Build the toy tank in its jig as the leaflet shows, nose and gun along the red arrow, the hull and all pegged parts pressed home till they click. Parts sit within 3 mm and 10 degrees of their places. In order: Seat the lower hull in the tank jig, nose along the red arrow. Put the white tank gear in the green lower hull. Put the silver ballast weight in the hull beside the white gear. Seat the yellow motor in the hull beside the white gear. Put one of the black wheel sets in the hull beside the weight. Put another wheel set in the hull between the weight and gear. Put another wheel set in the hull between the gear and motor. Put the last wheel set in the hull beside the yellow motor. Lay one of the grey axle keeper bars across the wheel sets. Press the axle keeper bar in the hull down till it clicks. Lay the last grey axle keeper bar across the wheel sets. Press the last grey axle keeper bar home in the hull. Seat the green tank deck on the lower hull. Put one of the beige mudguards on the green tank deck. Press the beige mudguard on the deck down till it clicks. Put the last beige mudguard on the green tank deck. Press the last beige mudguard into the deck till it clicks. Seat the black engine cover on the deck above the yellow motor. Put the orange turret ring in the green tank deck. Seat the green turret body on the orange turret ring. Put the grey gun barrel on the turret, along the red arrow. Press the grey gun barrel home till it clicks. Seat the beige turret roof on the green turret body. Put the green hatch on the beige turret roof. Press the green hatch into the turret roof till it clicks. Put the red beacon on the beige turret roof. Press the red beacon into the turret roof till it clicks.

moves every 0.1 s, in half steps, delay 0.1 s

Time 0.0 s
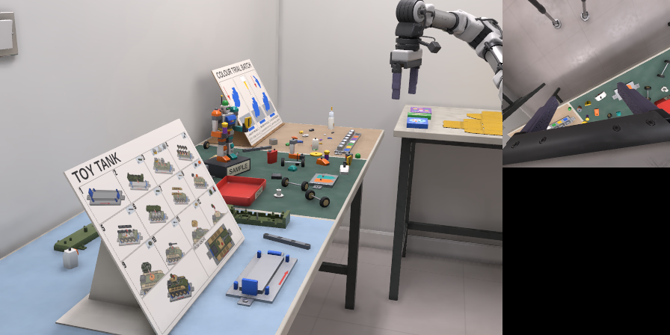C516 R609569664500600500441500419110e681528716

hold
R500496500
R500484500e500484500
R500468500e500466500
R500452500e500452500
R500442500e500450498
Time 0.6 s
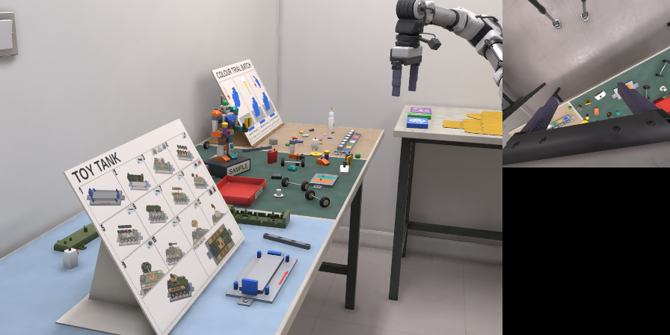C516 R609566664500600500441500419110e681525715

R500446500e500454498
R500456500e500458500
R500460500e500458502
R500456500e500454500
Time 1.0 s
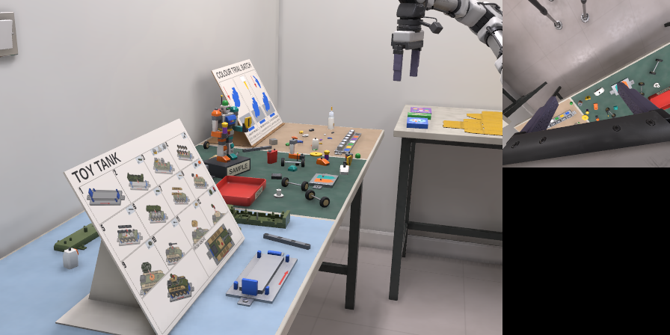C516 R609555664500600500441500419110e681515715

R500454500e500454500
R500456500e500456500
R500460500e500458502
R500472500e500462502
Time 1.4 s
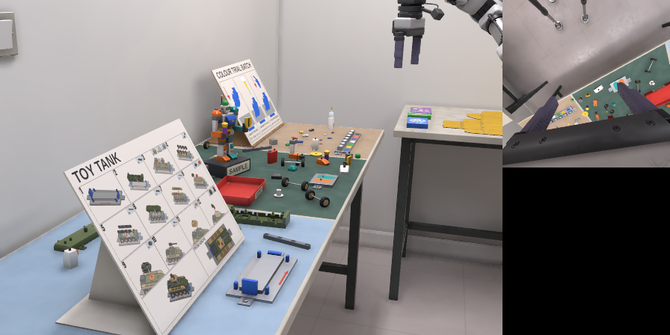C516 R609546664500600500441500419110e681506715

hold
R500498500
hold
hold
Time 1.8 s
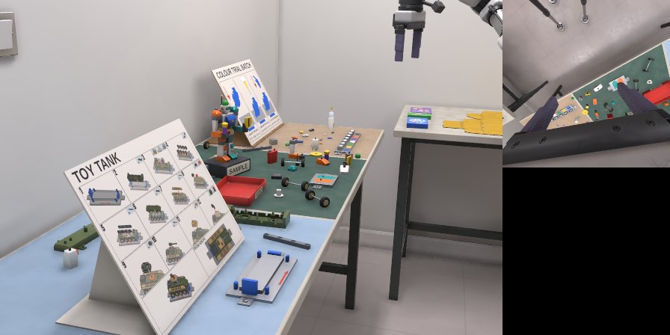C516 R609543664500600500441500419110e681502716

hold
hold
B502503502
B505508504
B509514508
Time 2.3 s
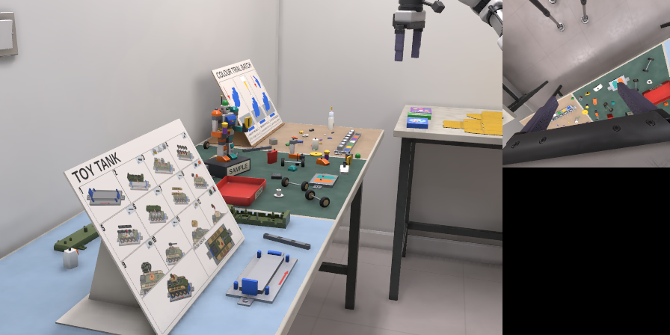C516 R609543664500600500441500419110e680502715

B513520511
B517526514
B520531516
B522535519
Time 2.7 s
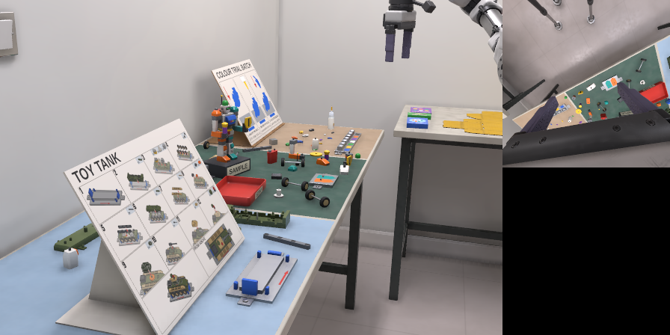C516 R599543657500600500444500417110e669502711

B524538522
B526541523
B527544524
B528546525
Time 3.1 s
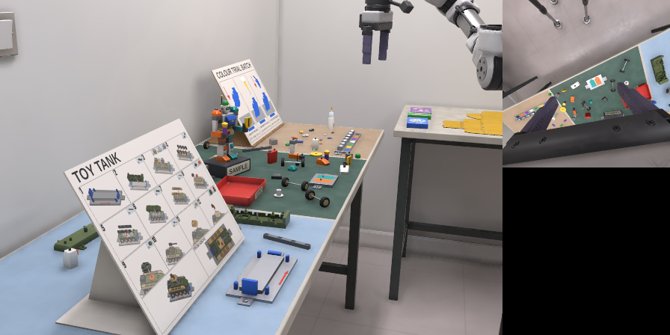C516 R579543643500600500448500414110e646502701

B529547526
B530547526
B530547526
B528546525
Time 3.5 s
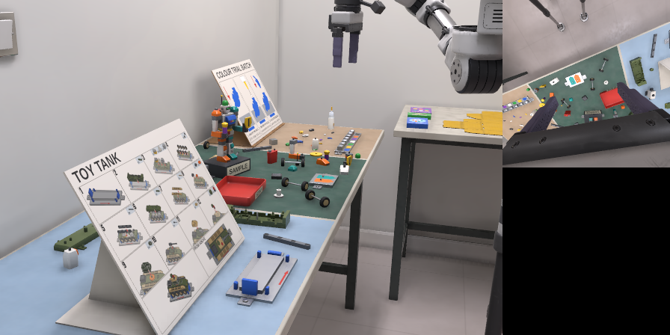C516 R559543626500600500454500411110e619502686

B527543524
B525540522
B523537520
B521533518
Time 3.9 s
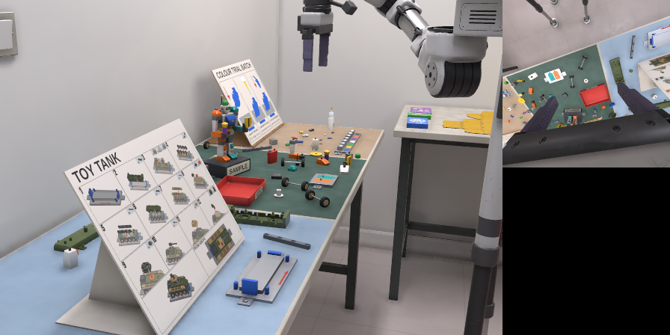C516 R536543604500600500461501408110e595502670

B518528516
B515523513
B511518509
B508512506
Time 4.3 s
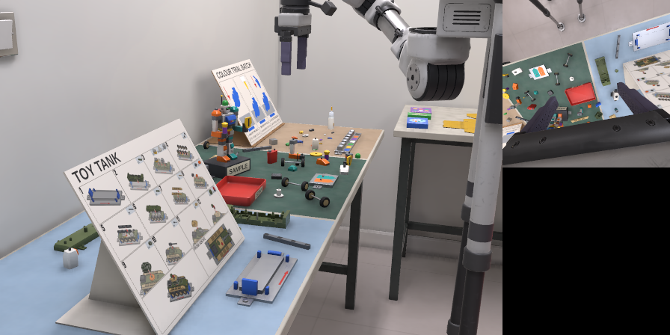C516 R523543590500600500465501406110e579502659

hold
hold
hold
hold
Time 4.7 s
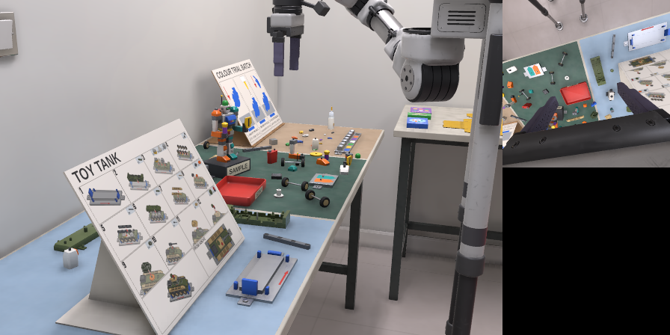C516 R520543586500600500466501406110e575502656

hold
hold
hold
hold
E488507
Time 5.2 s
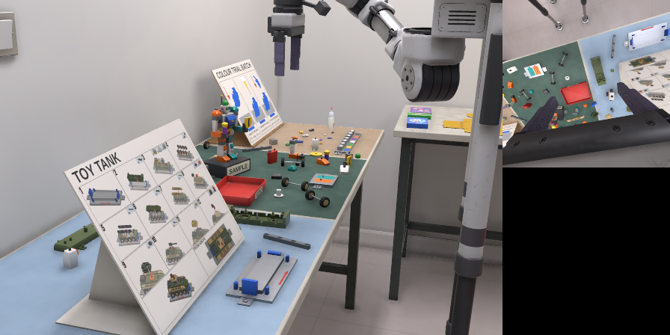C516 R520543586500600500466500406110e575502656

E462522
E429540
E405553
E401556
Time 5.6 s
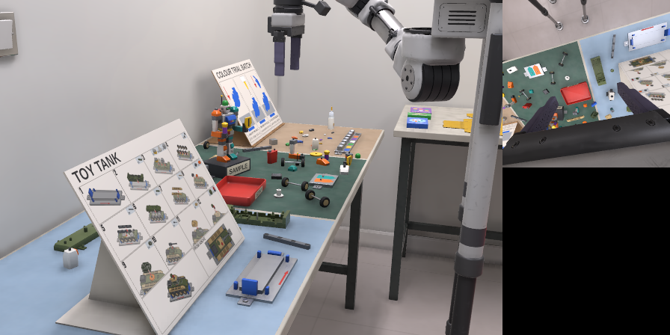C516 R520543586500600500466500406110e575502656

E420545
hold
hold
hold
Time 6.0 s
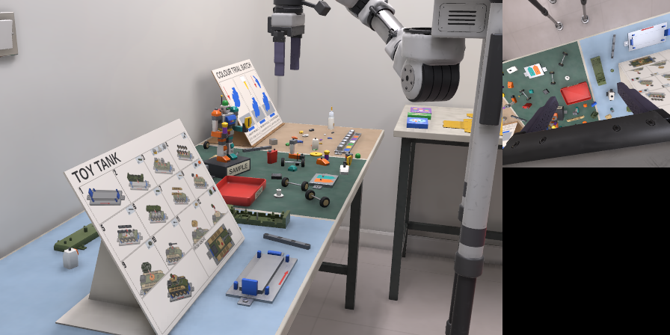C516 R520543586500600500466500406110e575502656

hold
hold
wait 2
R487506494500498500500
R470516488500496500500
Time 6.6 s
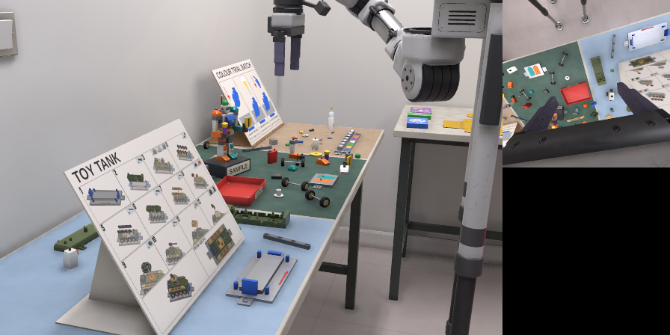C516 R520543586500600500466500406110e575502656

R446536477500492500500
R431556471500490500500e417546488
R427586470500490500500e409566489
R436610473498492500500
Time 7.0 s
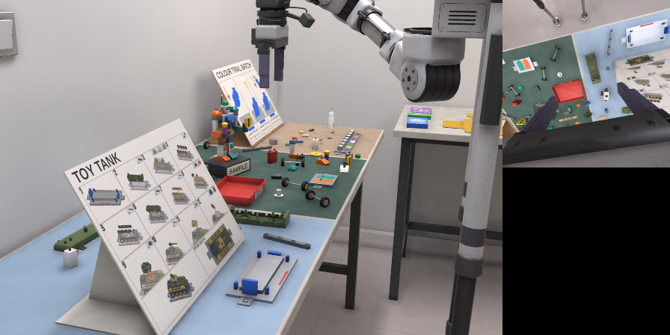C516 R509551582500600500471501404110e565505653

R455626482
R477634491500498502500
R492640497
R496640499
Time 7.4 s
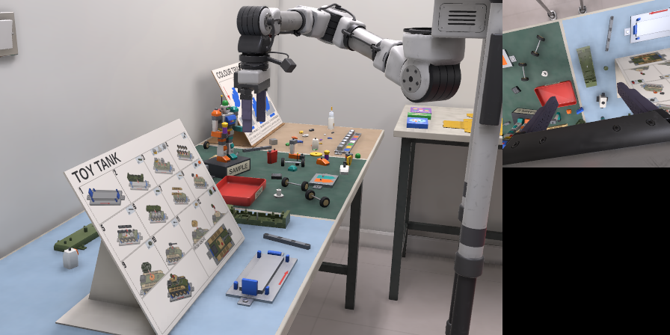C516 R501576578501600500474500403110e553518653

R498636500
R500630502
R500612502
R500592500
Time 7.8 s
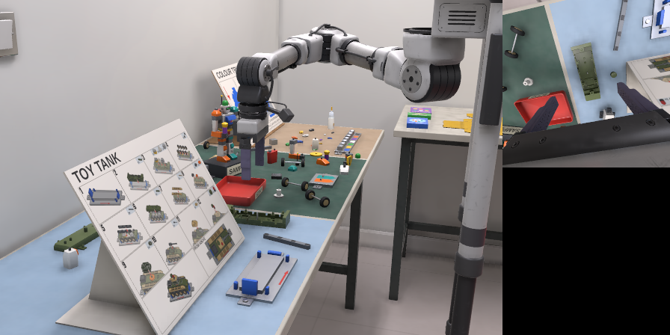C516 R501603578501600500474500403110e550531654

R500568500
R500550500
R498530502
R498516502
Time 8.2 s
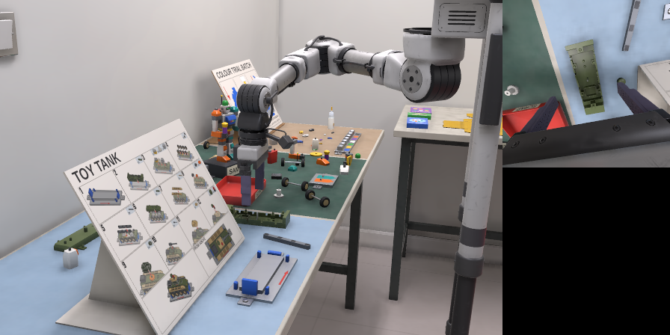C516 R501616578500600500475500403110e548538654

R500508502
R500504500500500500460
R500500500500500500460
R500500500500500500460
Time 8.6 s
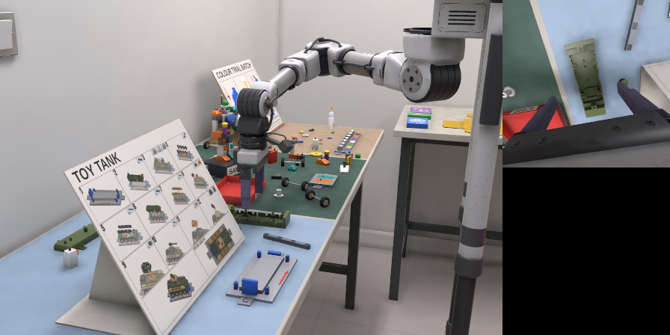C516 R501618578500600500475500403110e548540654

hold
R500500500500500500464
hold
hold
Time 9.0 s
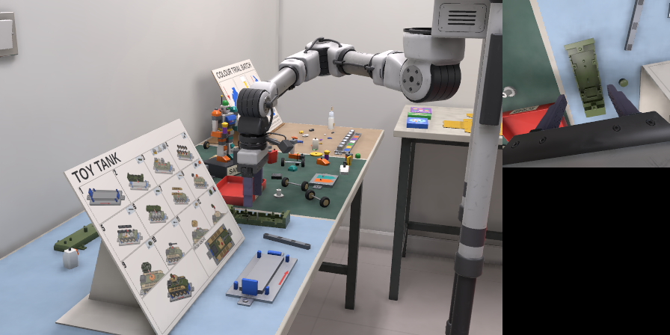C516 R501618578500600500475500403070e548540654

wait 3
R505510493
R510524488
R512540486
R507550491
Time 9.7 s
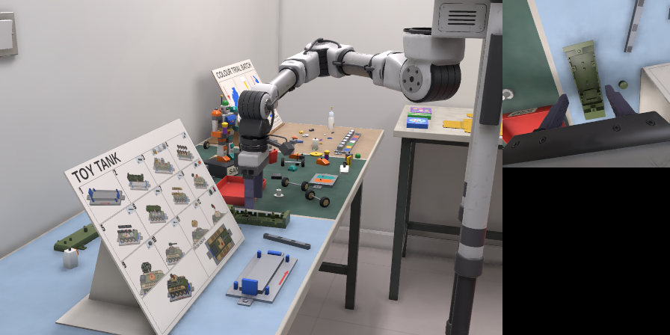C516 R502620577500600500475500403069e548541653

R503548495
R502538500
R500520500
R500508500
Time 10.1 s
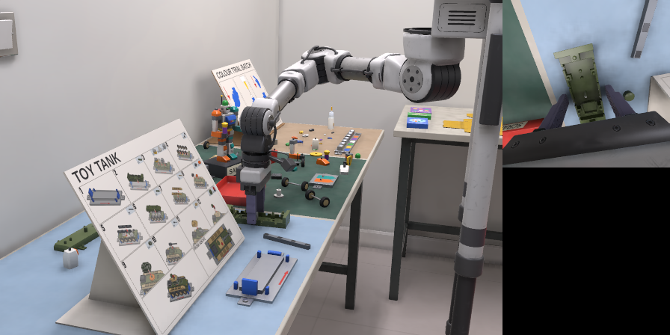C516 R503628576500600500475500403069e546545652

hold
R500500500500500500475
hold
R500500500
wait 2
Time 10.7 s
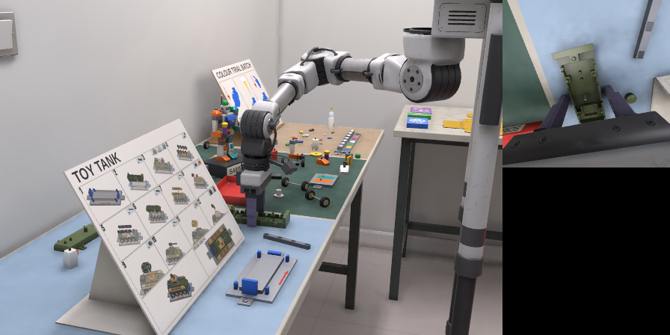C516 R503629576500600500475500403060e546546652

hold
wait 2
R500482500
R500460500
R500428500
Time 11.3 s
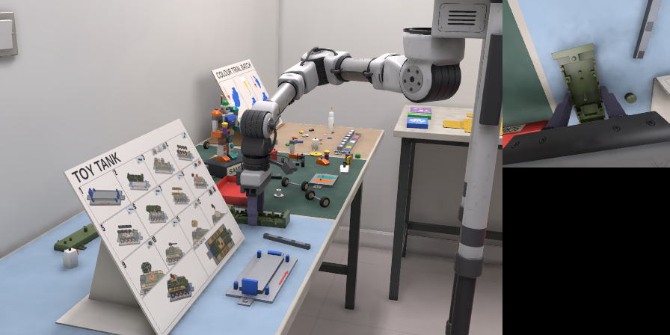C516 R503629576500600500475500403052e546545652

R502408500500502500500
R510412497500506500500e511458505
R519434491500512500500
R533464479500526500500
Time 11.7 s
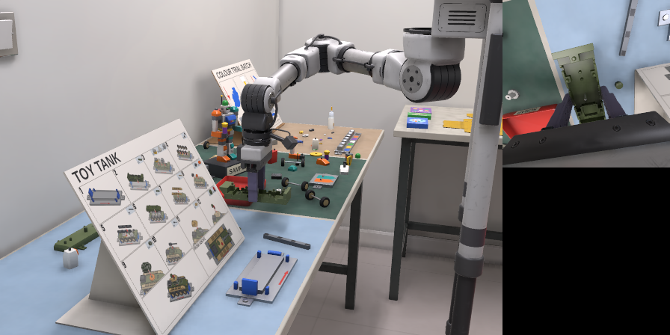C516 R504613576500600500473500404052e548537653

R539484464500542500500
R524498440500554500500
R499500421500560500500
R474500405500566498500
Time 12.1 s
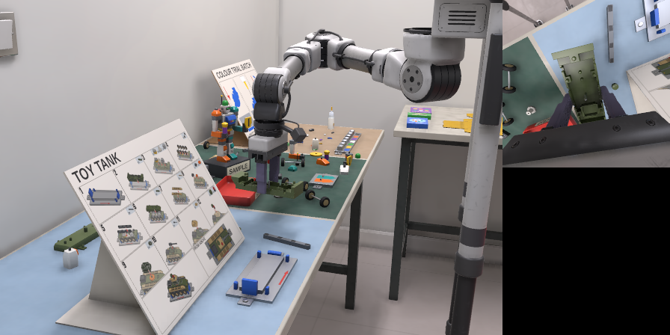C516 R510608569500600500449500414052e546534651

R465500396500568500500
R460498391498570500500e418516409
R460498391498570502500
R458498391498572500500
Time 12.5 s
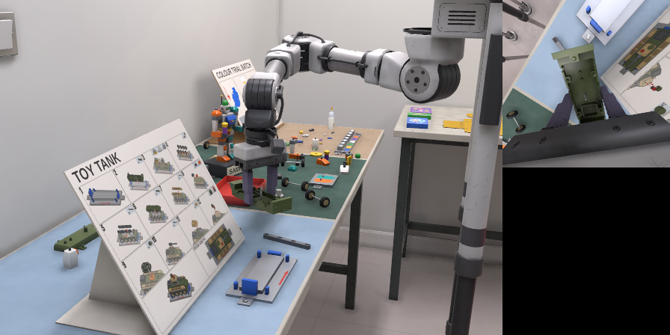C516 R504608549500600501416501445052e529536635

R458500393500570500500
R460500393500570500500
R463500396500568502500
R467498410498560502500
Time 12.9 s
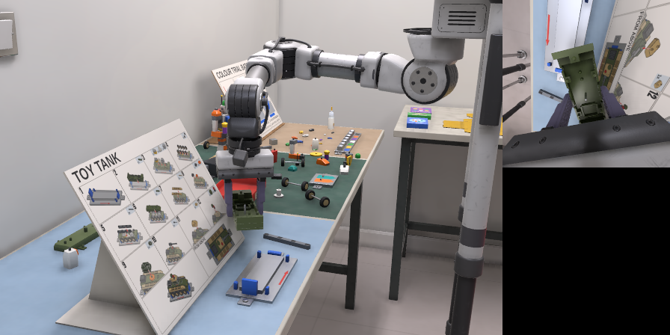C516 R497608530501600500401501485052e517537615

R471500425498550502500
R478504447498536500500
R485512464500524500500
R491514481500512500500
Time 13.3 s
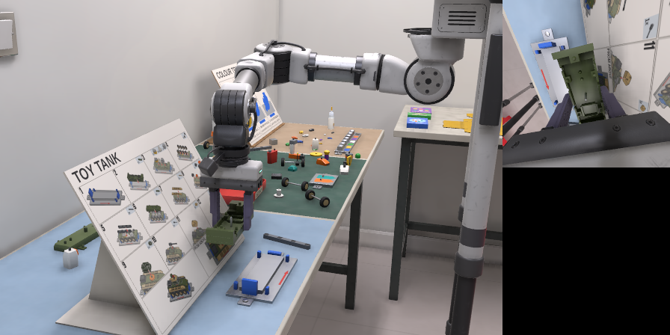C516 R490609512500600500403500526052e512538600

R497514492
hold
hold
R500500500500502500500
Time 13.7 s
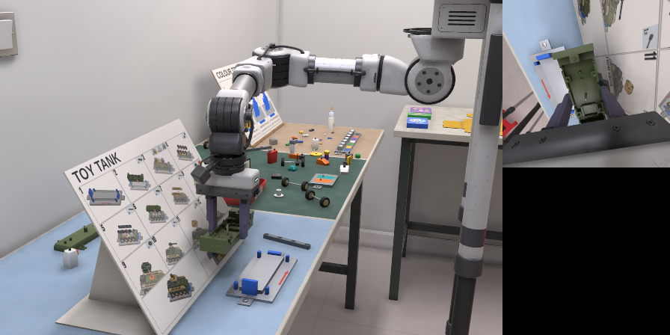C516 R489611510500600500405500531052e511540597

hold
hold
hold
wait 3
R520502495500498500500
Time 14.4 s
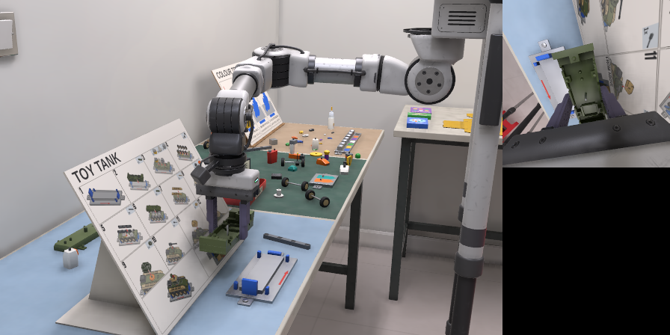C516 R489611510500600500405500532052e511540597

R541504490e500506502
R566510482e499510496
R578516477500498500500
R568532480
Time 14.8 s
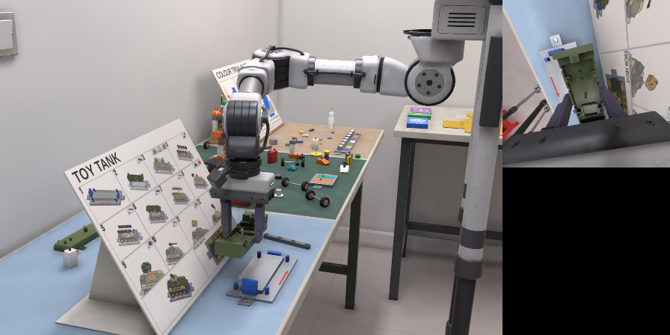C516 R499613507500600500405500531052e511541597

R543546488500498500500
R520552495
R506542497
R500528498
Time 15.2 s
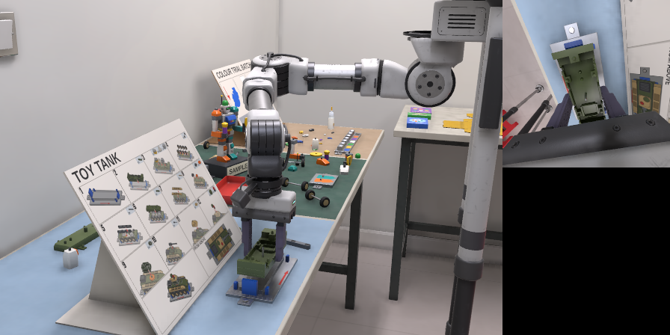C516 R507621505500600500405500530052e510544594

R498516500
R500510500
R500508500
R500508500
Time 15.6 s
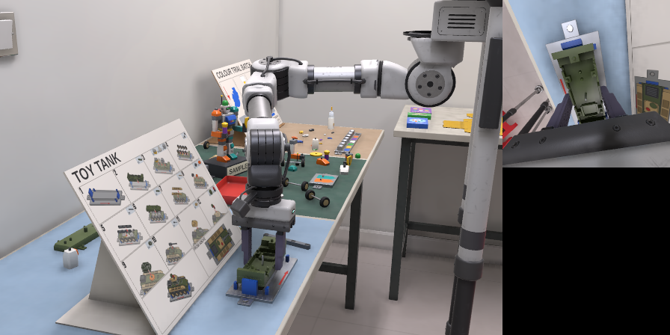C516 R506625505500600500405500530052e510547594

R500508500
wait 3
R500506500
R500512500
R500516500
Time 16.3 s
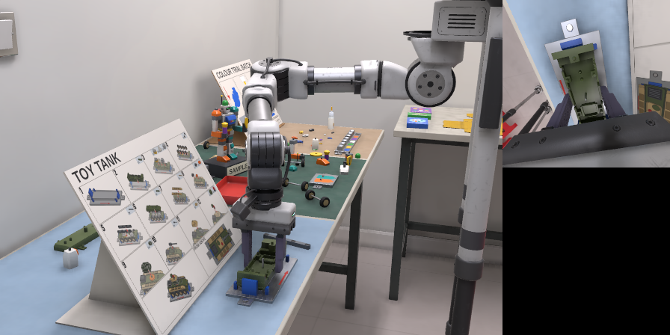C516 R506626505500600500405500530052e510547594

R500522502
hold
hold
R500510502
R500500502
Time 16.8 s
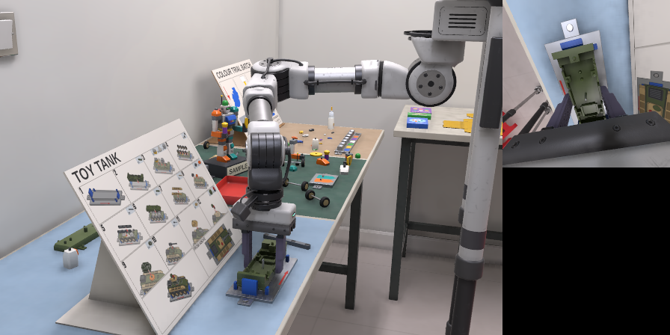C516 R507626505500600500405500530052e510548593

R500496502
R500494502
hold
hold
R500494502500500500510
R500494502500500500509
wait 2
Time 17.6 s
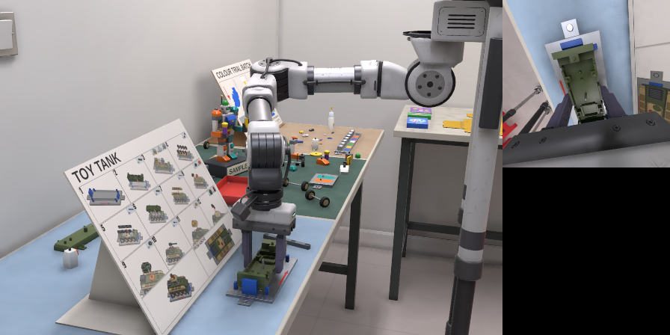C516 R507626505500600500405500530052e510547594

hold
hold
R500492498
R500474498
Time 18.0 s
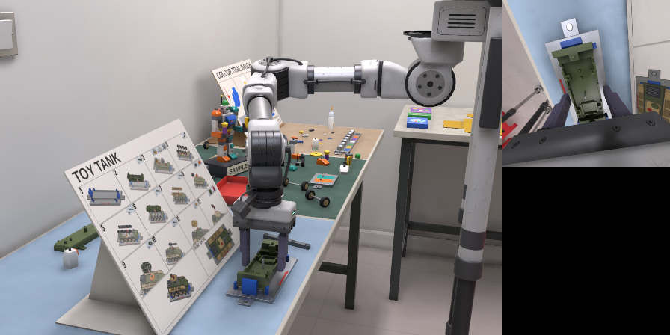C516 R507625505500600500405500530061e510547594

R500448502
R501424510500502500500
R504422530500508500471
R506440558500516500500
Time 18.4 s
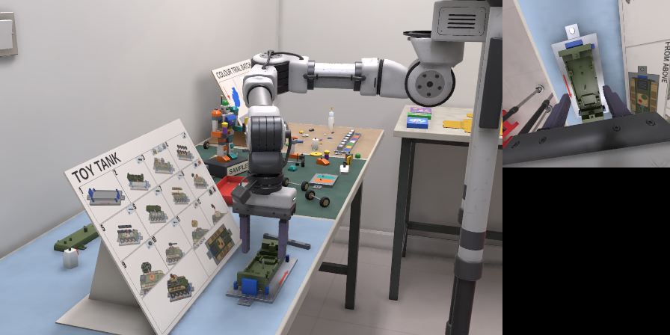C516 R507616506500600500405500531061e511542595

R509468590502524500500
R510488616502530500500
R513500632500536500500
R514502639500538500500
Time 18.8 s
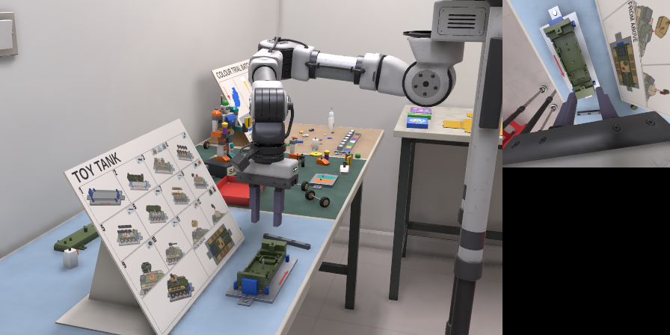C516 R508608521500600500410500544032e515536611

R514502639500538498500
R516504639502536498500e588496621
R516504637502536498500e597498613
R516502639502538500500e608496604
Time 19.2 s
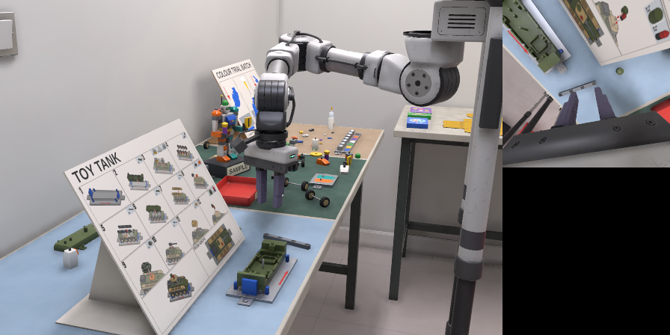C516 R511608549500600499425500566032e530534637

R514500639502538500500
R514502639500538500500
R514502637500536500500
R516502639502536500500
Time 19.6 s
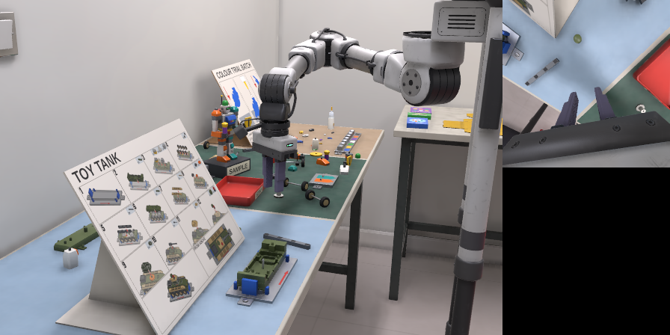C516 R514609576500600500444500583032e554533656

R516502639502536500500
R516502637502538500500
R514506625500534500500
R511512606500528500500
